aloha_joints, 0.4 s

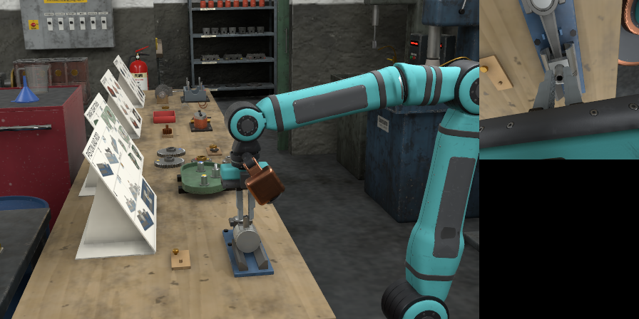R joints -59 -14 115 0 79 -89, 290 382 105, 0 0 -100, -54 -84 0, 14. Base. Camera -698 1214 603, 74 -61 -27, -64 -77 -2
[-1.031, -0.250, 2.008, 0.000, 1.383, -1.546, 0.12, 0.000, 0.000, 0.000]

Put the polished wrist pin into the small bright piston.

[-1.030, -0.247, 2.029, 0.002, 1.360, -1.548, 0.00, 0.000, 0.000, 0.000]
